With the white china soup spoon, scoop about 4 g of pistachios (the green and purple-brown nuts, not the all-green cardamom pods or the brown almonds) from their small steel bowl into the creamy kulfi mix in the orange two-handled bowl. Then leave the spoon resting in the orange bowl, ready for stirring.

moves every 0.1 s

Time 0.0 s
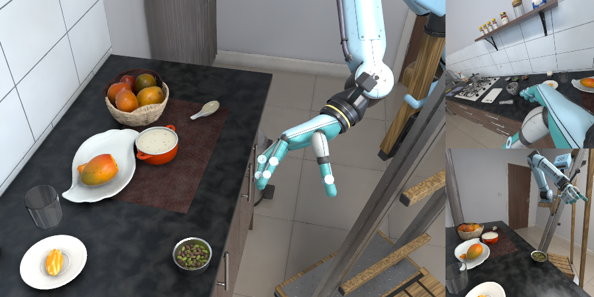C542 R531648394485556418401493513096t515488623i521606624m504606625r487607622l472604602e570571513

R501499500
R499502506501500500500t500503501i500497501m500496500r500496500l500497501
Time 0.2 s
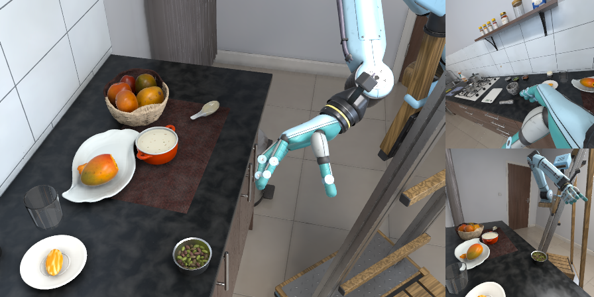C542 R531648394485556418401494513096t515488623i521606624m504606625r487607622l472604602e570571513

R495506516502501500500t500507501i500493501m500493500r500493500l500495503
R490512531504502499500t500510501i500490501m500490500r500490500l500493504
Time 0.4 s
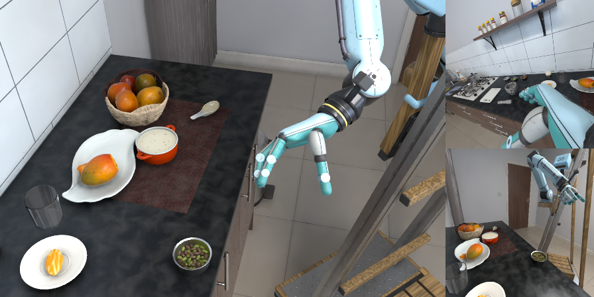C542 R530650398485557419401493514092t515493624i521600626m504601625r488601622l472601604e570571514

R486517543506503498500t500511500i500490500m500489500r500490500
R483521552507503498500t500510500i500490500m500489500r500490500l501494503
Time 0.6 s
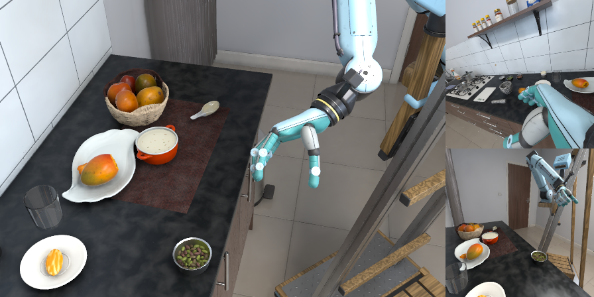C542 R527653406484560422401494515078t515500624i521593625m504594625r488594622l472597606e571570518

R482524556508504498500t500510500i500490500m500489500r500490500l501493503
R481524559508504498500t500506500i500495500m500495500r500495500l500491503
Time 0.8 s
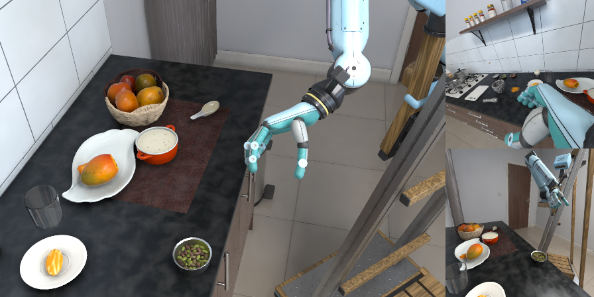C542 R524658416483564425402495518066t515506624i521587626m504587625r488588622l473592608e572569523

R482524559509504497500t500505500i500496500m500496500r500495500l500496501e506497530
R481524559509504497500t500512500i500495500m500497500l500497500e506499529
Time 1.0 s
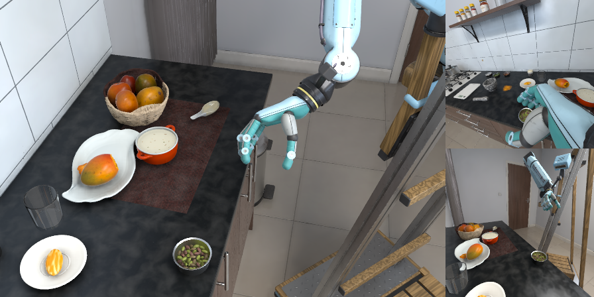C542 R520662427483568429402496519062t515509624i521585626m504586625r488586622l473588609e573568528

R481525559509504497500t500501500i500499500m500498500r500499500e505500527
R480524559508504498500t500507500i500496500m500497500r500499500e506500525
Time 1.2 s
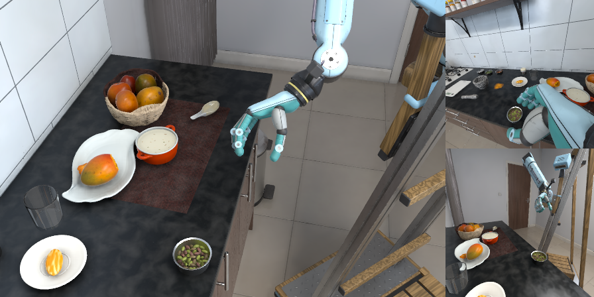C542 R517667438482572433402496522056t515513624i521583626m504584625r488585622l473587609e574568533

R481524558508503498500t500495500i500501500m500501500e505501524
R481524558508503498500i500501500m500501500e505502523
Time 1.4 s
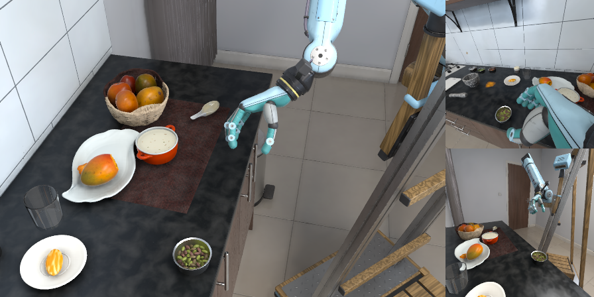C542 R513672449482576437403496523056t515512625i521583626m504584625r488585622l473587609e575568538

R481524559509504498500m500501500e504503521
R481524559509504497500t500498500
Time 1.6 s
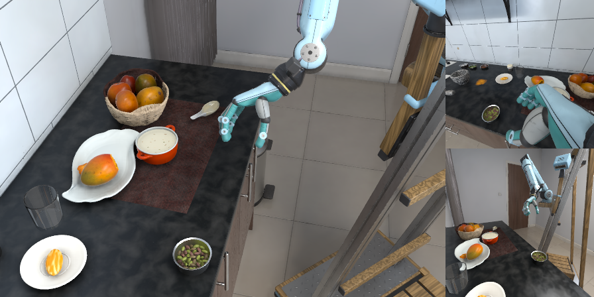C542 R510676460482579442403496526060t515509624i521584626m504584625r488585622l473587609e576569542

R480523559509504498500
R480523558508504498500
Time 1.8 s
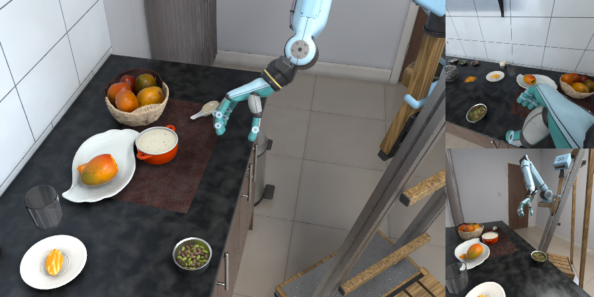C542 R506681470482582446404497528060t515509625i521584626m504584625r488585622l473587609e576570546

R481524558508504498500
R480523559508504498500
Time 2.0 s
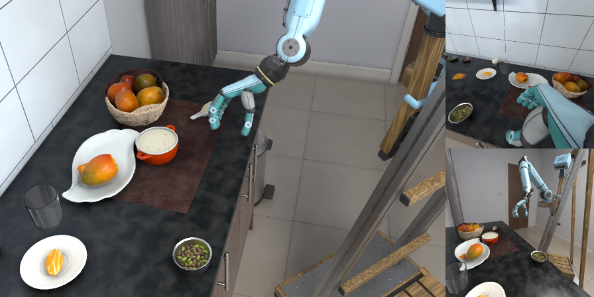C542 R503685481482585450405497530060t515509625i521584626m504584625r488585622l473587609e576571549

R480523559509504498500
R480523559509504497500
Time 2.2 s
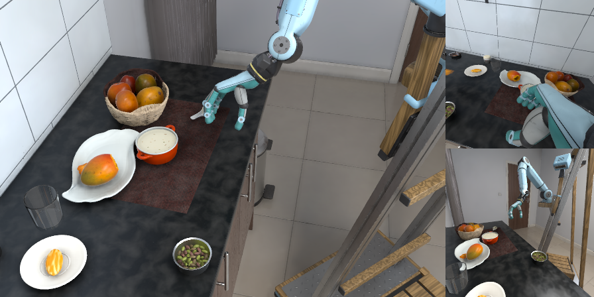C542 R499690492482588455405497532060t515509625i521584626m504584625r488585622l473587609e576572552

R481523559509504497500
R480522559508504498500
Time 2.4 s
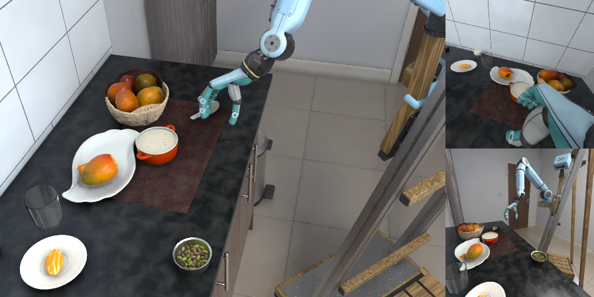C542 R496694503483590460406497534060t515509625i521584626m504584625r488585622l473587609e576574553

R480521559508504498500
R480520559508504498500
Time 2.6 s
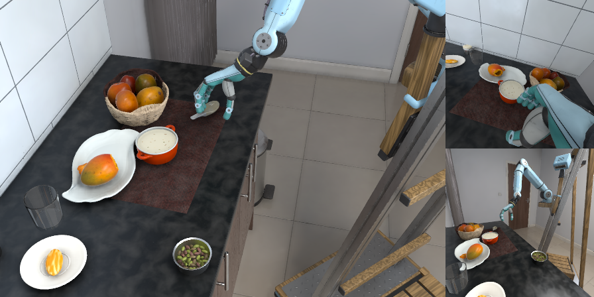C542 R492698514483592465407497536060t515509625i521584626m504584625r488585622l473587609e575576556

R480519559509504498500
R481518557509504498500
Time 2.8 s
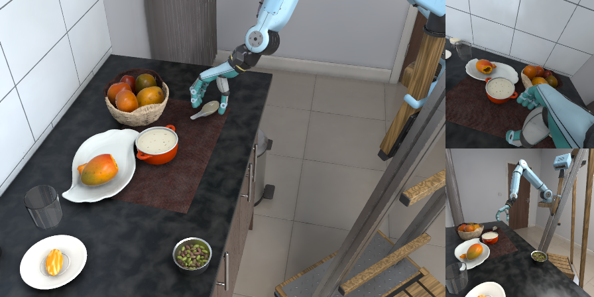C542 R489702525484594470407496538060t515509625i521584626m504584625r488585622l473587609e574578557

R482518553508503498500e491514508
R484521548507503498500
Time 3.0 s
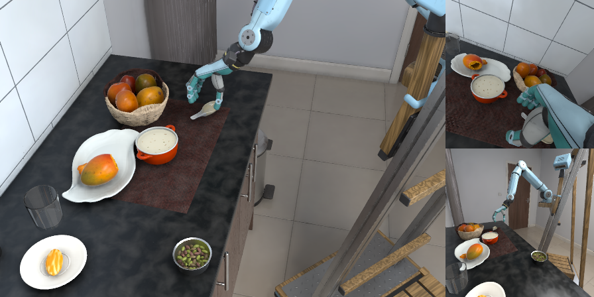C542 R486705534485596475408496539060t515509625i521584626m504584625r488585622l473587609e572580558

R486523545506503499500
R488527536505502499500
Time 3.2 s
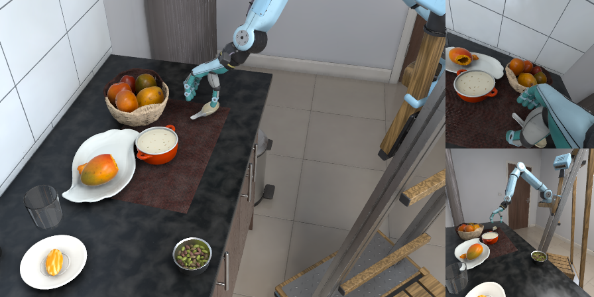C542 R483710542485597478409495540060t515509625i521584626m504584625r488585622l473587609e570583560

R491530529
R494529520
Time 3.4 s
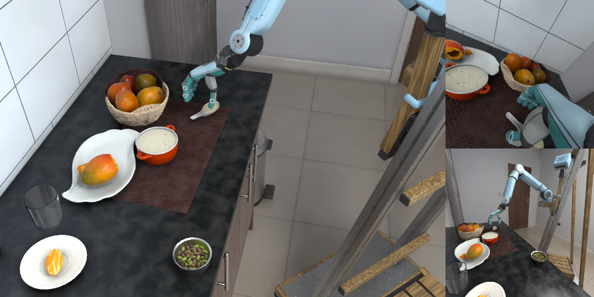C542 R482715547486597480409495541060t515509625i521584626m504584625r488585622l473587609e568588563

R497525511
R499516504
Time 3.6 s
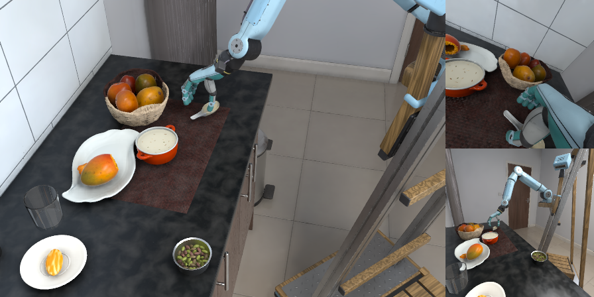C542 R481720549486597480409495541060t515509625i521584626m504584625r488585622l473587609e567592565

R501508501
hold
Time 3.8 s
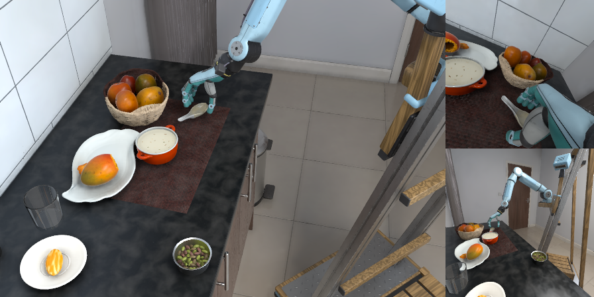C542 R481721549486597480409495541060t515509625i521584626m504584625r488585622l473587609e566594566

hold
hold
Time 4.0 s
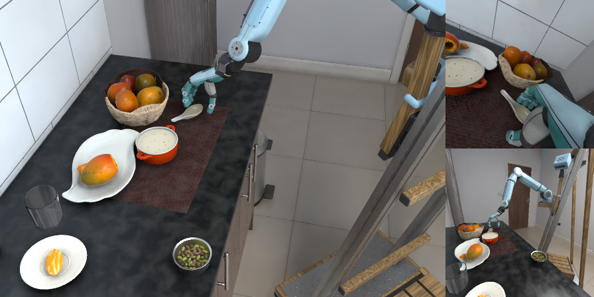C542 R481721549486597480409495541060t515509625i521584626m504584625r488585622l473587609e566594566

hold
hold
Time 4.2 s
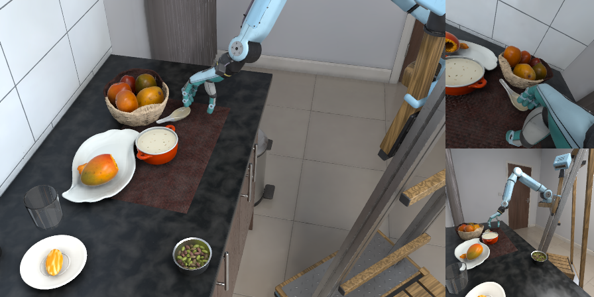C542 R481721549485597480409495541060t515509625i521584626m504584625r488585622l473587609e566594566

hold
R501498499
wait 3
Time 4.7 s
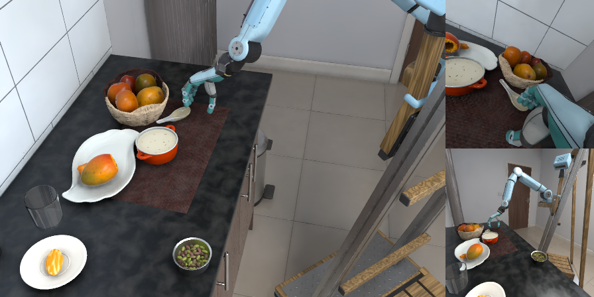C542 R481721549485597480409495541060t515509625i521584626m504584625r488585622l473587609e566594566

R498501498501505498500
R494503497503509495500
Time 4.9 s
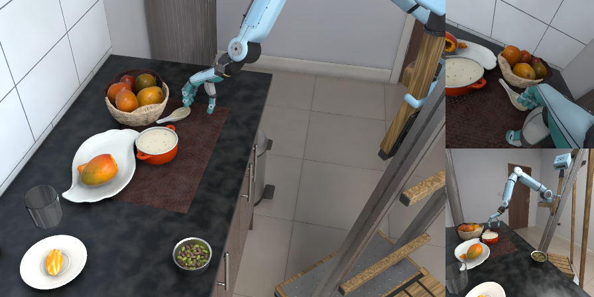C542 R481722549486597481410496544060t515509625i521584626m504584625r488585622l473587609e565594565

R489506494506514492500
R486508495508517491500
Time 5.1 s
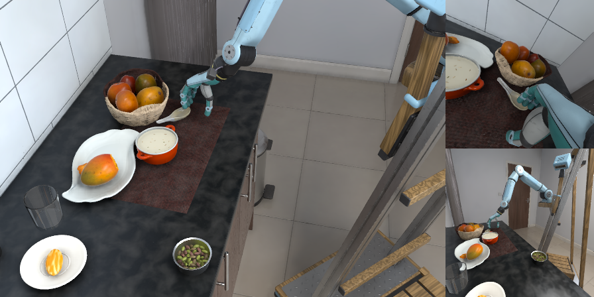C542 R479723549490598485414499551060t515509625i521584626m504584625r488585622l473587609e561593555

R486509494508517491500
R487510496507516492500e476513409
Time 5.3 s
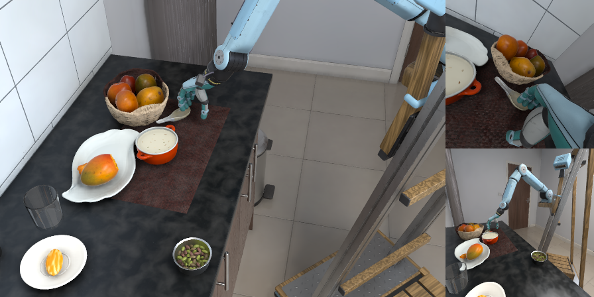C542 R476726548495599490420502560060t515509625i521584626m504584625r488585622l473587609e555593539

R487509496506512494500e482518422
R488510497504507497500e487519449
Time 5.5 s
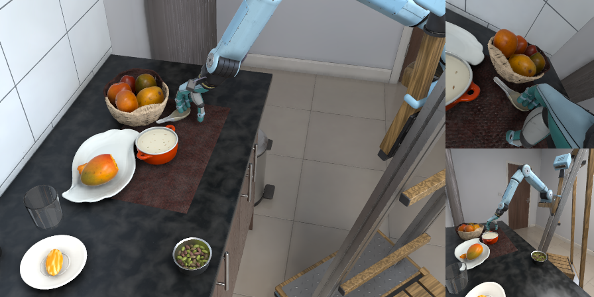C542 R474727548498600494425502566060t515509625i521584626m504584625r488585622l473587609e551596525

R492511497
R496511499
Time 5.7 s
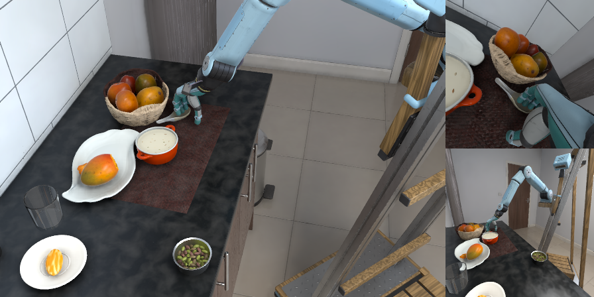C542 R473730547498600494426502567060t515509625i521584626m504584625r488585622l473587609e549599519

R501508499
R504504497
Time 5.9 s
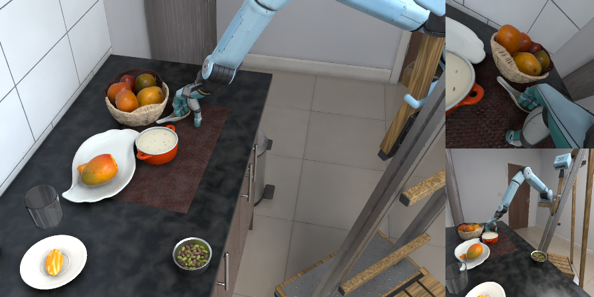C542 R473731547498600495426502567060t515509625i521584626m504584625r488585622l473587609e549601519

R509501496
R514500497500499500500
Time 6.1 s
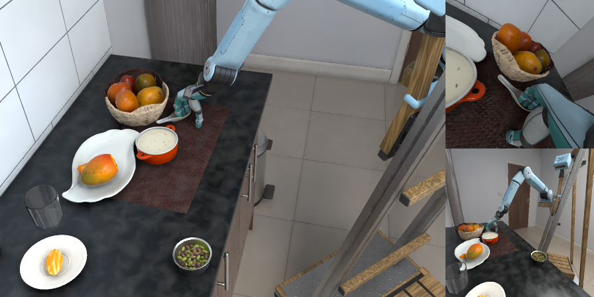C542 R474732546498600495426502567060t515509625i521584626m504584625r488585622l473587609e549601519

R519499499500498500500
R523499502500497500500
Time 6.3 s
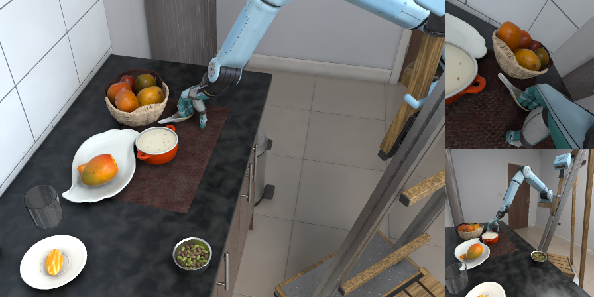C542 R477732546498600495425502566060t515509625i521584626m504584625r488585622l473587609e550599522

R527499503500497500500
R529499505500497500500
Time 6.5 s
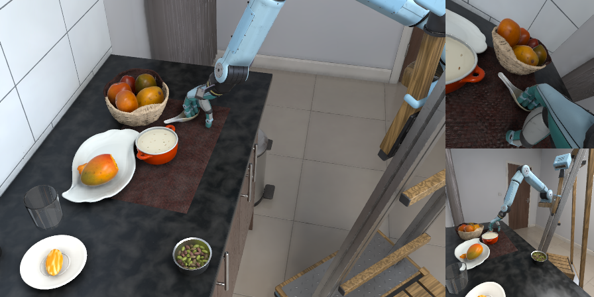C542 R482732547498600495423502564060t515509625i521584626m504584625r488585622l473587609e551597526

R529498506500497500500
R528499507500497500500
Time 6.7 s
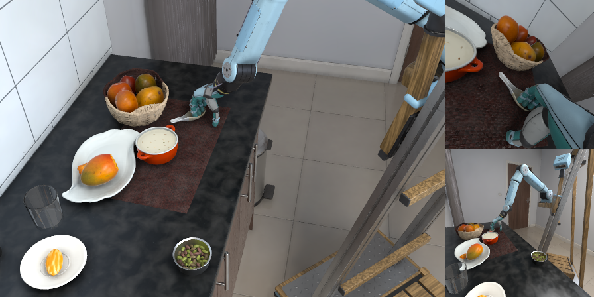C542 R487732548498600496422502563060t515509625i521584626m504584625r488585622l473587609e553595531

R524498506
R519498506
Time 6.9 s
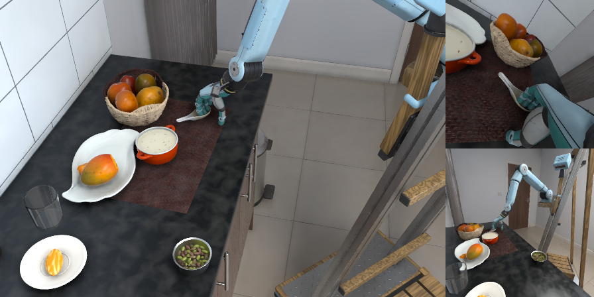C542 R491731549498600496422501562060t515509625i521584626m504584625r488585622l473587609e554593535

R513496504499499500500
R507490503499498500500
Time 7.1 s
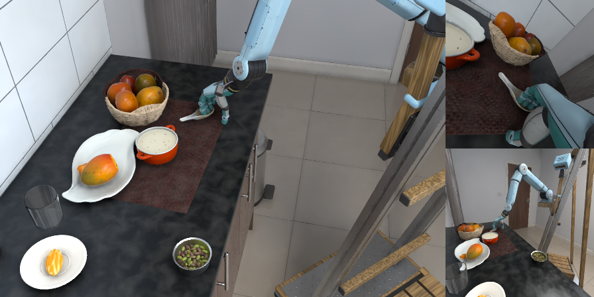C542 R493731550498600495421502562060t515509625i521584626m504584625r488585622l473587609e556592538

R499482501499497501500
R490475499497496504500
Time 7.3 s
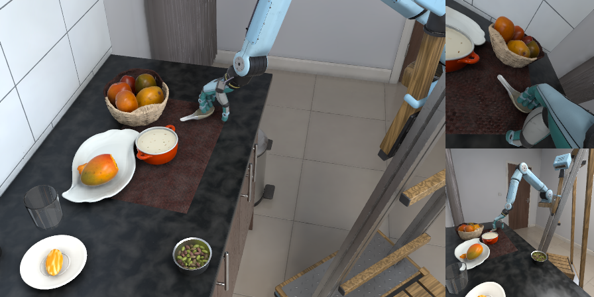C542 R493727550497600494420501560060t515509625i521584626m504584625r488585622l473587609e557590539

R480475498495495507500
R468481497493495510500
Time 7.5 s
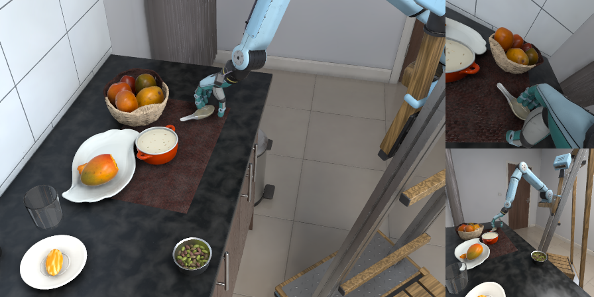C542 R489723550493599491418500557060t515509625i521584626m504584625r488585622l473587609e559588542

R462489495492495511500
R463494494493495509500
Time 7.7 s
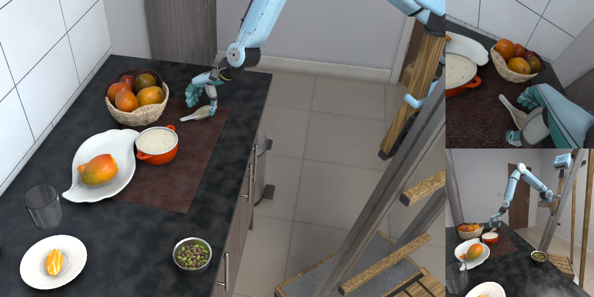C542 R481722549487598486416497555060t515509625i521584626m504584625r488585622l473587609e560589547

R471497495495496507500
R483498497
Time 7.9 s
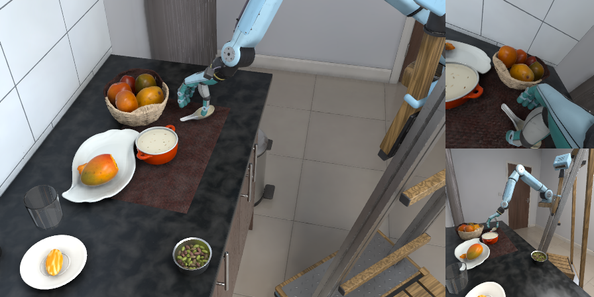C542 R476721548484597483415495553060t515509625i521584626m504584625r488585622l473587609e560592551

hold
hold
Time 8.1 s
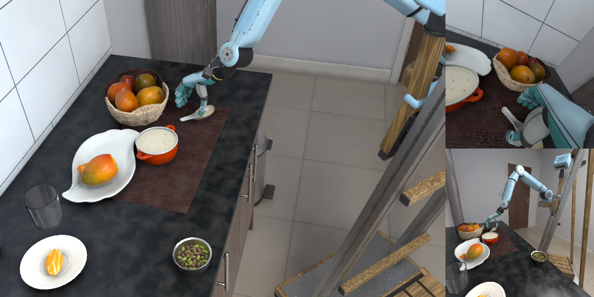C542 R475721548483597483415495553060t515509625i521584626m504584625r488585622l473587609e559593552

hold
R499505499500502500500t500502500i500498500m500497500r500497500l500496500
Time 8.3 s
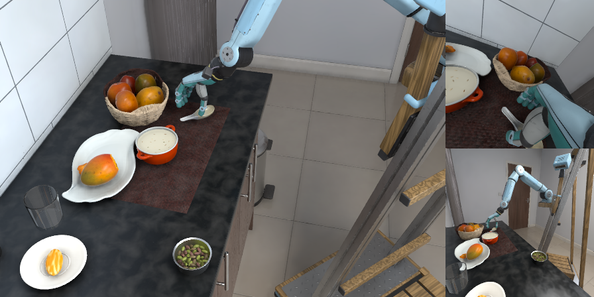C542 R475721548483597483415495553060t515509625i521584626m504584625r488584622l473587609e560593552

R498511499500504500500t500505500i500496500m500495500r500495500l500494500
R497517498500504500500i500495500m500495500r500495500l500494500
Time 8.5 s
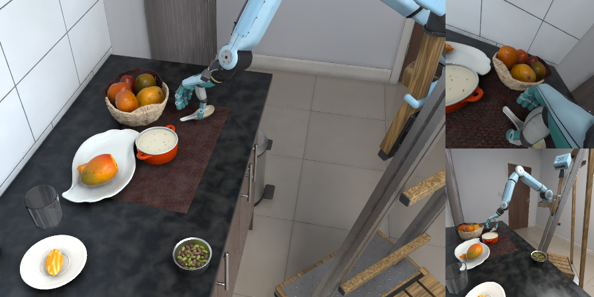C542 R474724548483597483417495555054t515512625i521581626m504581625r488581622l473582609e558595551

R497519499500504501500t500504500i500495500m500495500r500495500l500494500
R499517499t500504500i500495500m500495500r500495500l500494500
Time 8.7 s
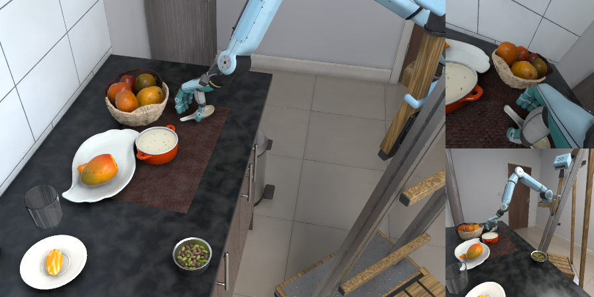C542 R474728548482597483418495557049t515514625i521578626m504578625r488578622l473579609e556598551

R500512500t500504500i500495500m500495500r500495500l500494500
R500506500500501500500t500504500i500495500m500495500r500495500l500494500
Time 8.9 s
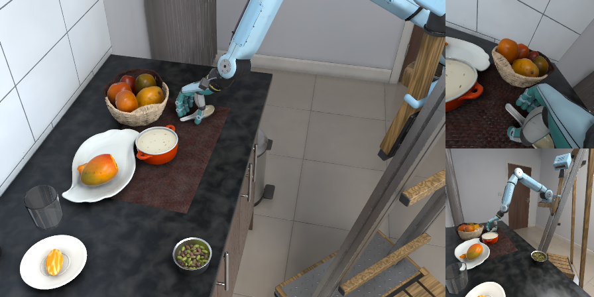C542 R473730548482597483418495557043t515517625i521575626m504575625r488575622l473575609e555600552

Rt500504500i500494500m500495500r500495500l500494500
Rt500504500i500494500m500495500r500495500l500495500
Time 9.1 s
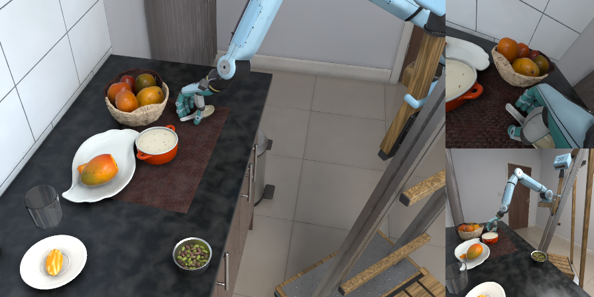C542 R473730548482597483419495558038t515519625i521571626m504571625r488572622l473571609e555601551

Rt500505500i500494500m500495500r500495500l500495500
Rt500505500i500494500m500495500r500495500l500495500
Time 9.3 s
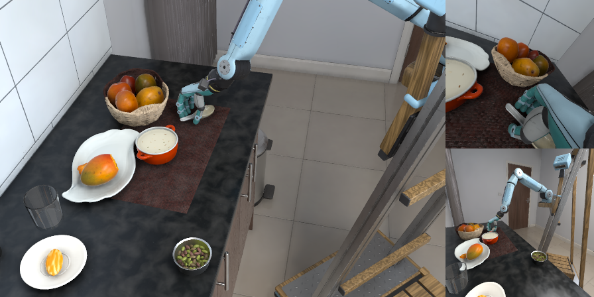C542 R473730548482597483419495558031t515522625i521568626m504568625r488569622l472568609e555601551

Rt500505500i500494500m500495500r500495500l500495500
Rt500505500i500494500m500495500r500495500l500495500
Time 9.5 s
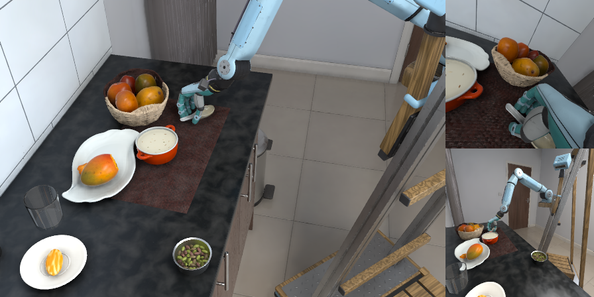C542 R473730548482597483419495558025t515525625i521564626m504565625r488565622l472565609e555601551

Rt500505500i500494500m500495500r500495500l500495500
Rt500506500i500494500m500495500r500495500l500496500
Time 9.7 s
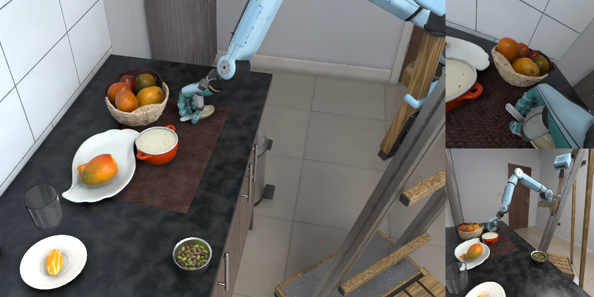C542 R473730548482597483419495558019t515528625i521560626m504562625r488562622l472562609e555601551

Rt500506500i500494500m500495500r500495500l500495500
Rt500506500i500494500m500495500r500495500l500495500
